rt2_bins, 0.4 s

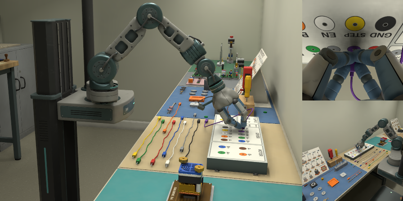R 650 -81 71, 54 0 -84, 59 71 38, 3, tips 0 -6 157, 11 0 158, 0 17 155, -18 0 155. Base. Camera 617 -1551 525, -21 95 -24, 98 22 1

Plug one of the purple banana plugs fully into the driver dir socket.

0 122 129 127 127 164 128 254 128 131 125 124 128 124 128 124 124 132 128 124 128 128 128
